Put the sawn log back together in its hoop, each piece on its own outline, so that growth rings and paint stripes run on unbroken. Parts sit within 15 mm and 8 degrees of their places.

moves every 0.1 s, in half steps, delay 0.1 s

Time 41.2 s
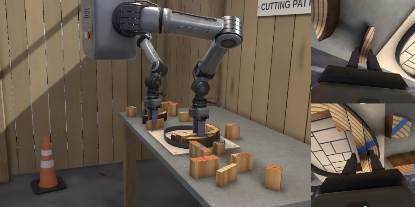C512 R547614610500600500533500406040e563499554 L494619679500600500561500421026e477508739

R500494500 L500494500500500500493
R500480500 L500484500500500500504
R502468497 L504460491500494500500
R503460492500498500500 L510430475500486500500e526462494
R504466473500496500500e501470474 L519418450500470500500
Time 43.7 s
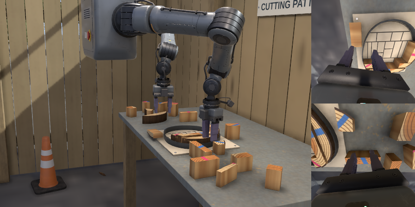C512 R553605571500600500551500414040e551494510 L503595641499600506598500519064e512492702

L465554527506480502500e497538498
L483566510e493558500
L495562504502498501500e492558502
L500540500
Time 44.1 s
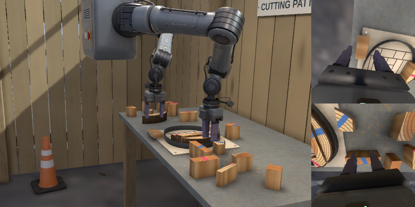C512 R553605571500600500551500414040e551494510 L496607647496599509595500532064e511502702

L501520498
hold
hold
hold
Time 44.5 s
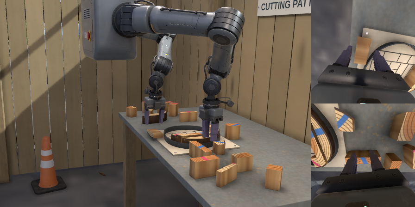C512 R553605571500600500551500414040e551494510 L496611646496599510595500532064e511504702

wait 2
L500502500
L500504500
L499510502503500499500
L499518502504500501500
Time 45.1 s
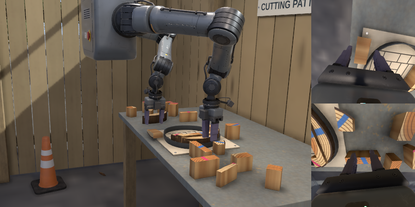C512 R553605571500600500551500414040e551494510 L496611647496599510595500532064e511505701

L499528502504500501500
L499534504
L498536506
R500500500 L498534506
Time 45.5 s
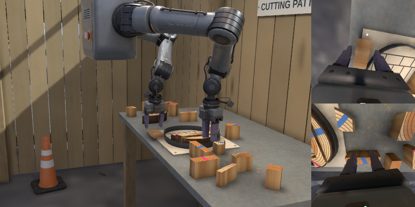C512 R553605571500600500551500414040e551494510 L496618647496599513595500532064e510510699

L499528504
L499522502
L499514502
L500506500
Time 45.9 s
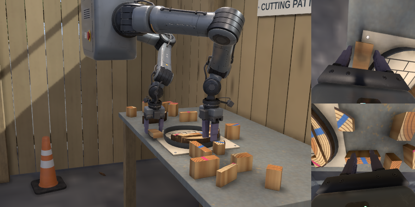C512 R553605571500600500551500414040e551494510 L496623648496599513595500532064e509513699

hold
hold
hold
L500500500502498501477
hold
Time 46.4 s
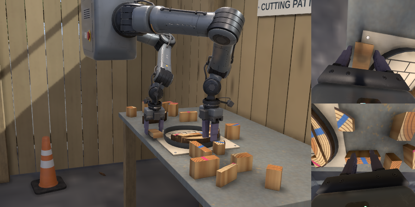C512 R553605571500600500551500414040e551494510 L496624648496599513595500532064e509514699

L500500500500500500500
hold
hold
hold
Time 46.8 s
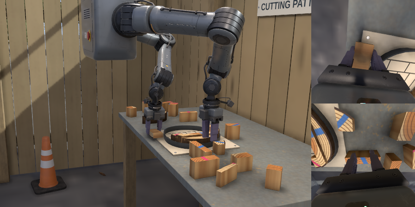C512 R553605571500600500551500414040e551494510 L496624648496599513595500532048e509514699

L500496500500500500492
L500492500
L500478500
L500456500e508468503
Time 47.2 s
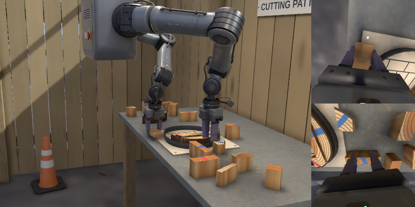C512 R553605571500600500551500414040e551494510 L496622648496599513595500532048e509512700

L500432500e511452502
L501414498e512438508
L501402498e510430507
L500398500e512406493
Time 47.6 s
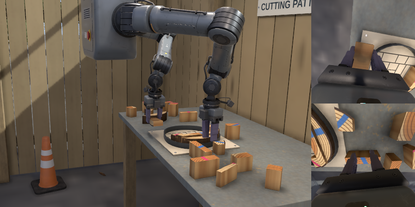C512 R553605571500600500551500414040e551494510 L496603648496599513595500532048e512499701

L507410500497494501500e504408508
L518428498491486499500e485436536
L532452500483474500500e468468565
L547478498473462501500e451498585
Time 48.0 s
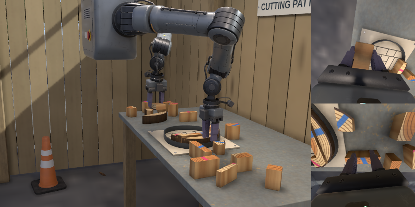C512 R553605571500600500551500414040e551494510 L499588648496600508592501539048e511486704

L561494496467452502500e440524595
L563500497466450503500e436534587
L562500498466450508500
L563498497466450511500
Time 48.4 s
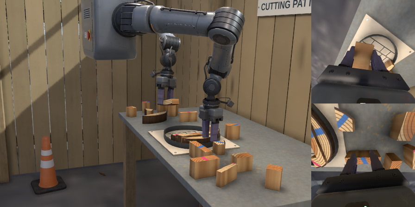C512 R553605571500600500551500414040e551494510 L513586647494598479569519570048e496490727

L563496497468452515500
L563496497468452519500
L563498497465454522500
L562496498467456523500
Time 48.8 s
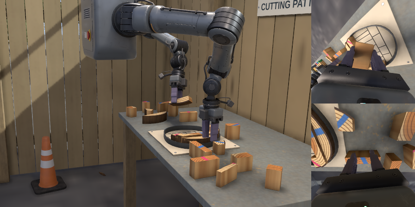C512 R553605571500600500551500414040e551494510 L527586646494588453535546581048e488498734

L562494498468458526500
L562494498468460529500
L556496500471464529500e499528494
L546496500475472526500
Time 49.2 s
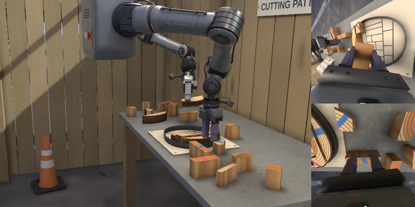C512 R553605571500600500551500414040e551494510 L539585646494574433502567574048e486504734

L532496500482482519500
L518498498490490510500
hold
L503500499500498500500
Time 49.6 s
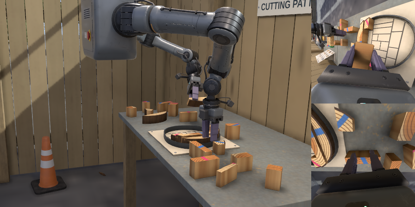C512 R553605571500600500551500414040e551494510 L545584646494565425485574565048e487508732

hold
hold
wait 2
R500496500500500500503
R500486500
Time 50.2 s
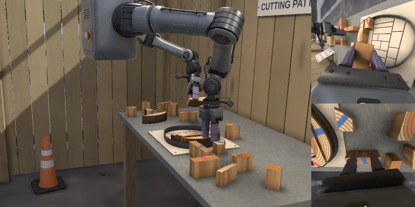C512 R553605571500600500551500414040e551494510 L545584646494565425485574565048e487508732

R500466500
R500444500
R500422500
R500408500
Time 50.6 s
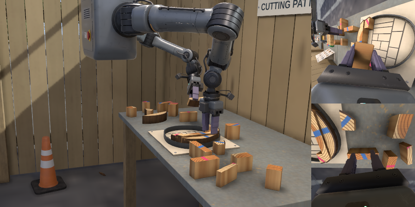C512 R553593571500600500551500414043e549489506 L545584646494565425485574565048e487508732

R500402500
R501402503e487456484
R501414516505502503500e490458490
R504432537512504503500
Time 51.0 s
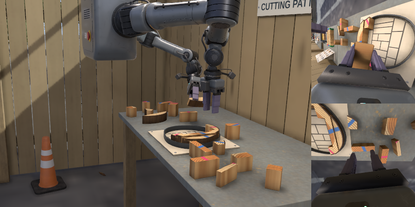C512 R553572572499600502551502414043e546480502 L545584646494565425485574565048e487509732

R507460568523510506500
R509484596530514509500
R510494609534514511500
R511496612535514512500
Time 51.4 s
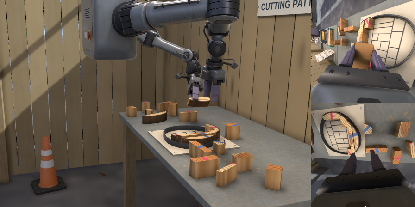C512 R555566588496598519544519412043e547479504 L545584646494565425485574565048e487508732

R512498610537514513500e516518523
R512498610539514514500e515518525
R513496613539514514500e516530526
R512496610536514515500e520536528
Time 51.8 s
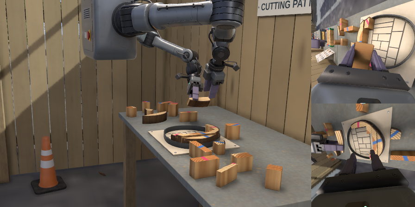C512 R557566612489588546531547417043e551483509 L545584646494565425485574565048e487508732

R509506603531510514500e523540537
R504518593527508511500e519538540
R499530572517506507500
R495536550
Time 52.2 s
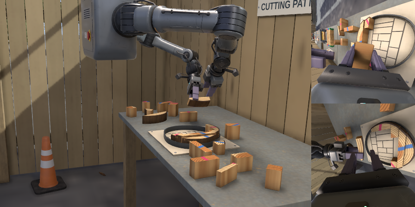C512 R559569636485575565519567428043e557493520 L545584646494566425485574566048e487508732

R495530528
R497516512
R501506503
hold
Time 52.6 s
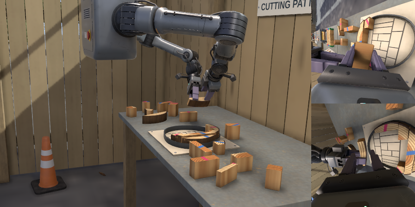C512 R558573640485574565519567428043e558495524 L545584646494565425485574565048e487508732

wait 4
R499502502
R498508506
R497512512
R496516517
